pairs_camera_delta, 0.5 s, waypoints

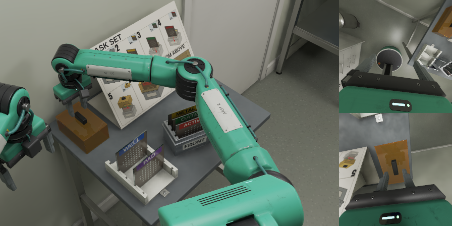R -300 -14 1320, -2 67 74, -69 53 -49, 40. L -314 119 917, -1 67 74, 53 -63 57, 110. Base. Camera 1954, 1 -67 -74

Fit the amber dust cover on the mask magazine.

R: position x=+5 y=+28 z=+26 | L: position x=+0 y=+0 z=+0 | base forward=+0 left=+0 turn_left=+0.0
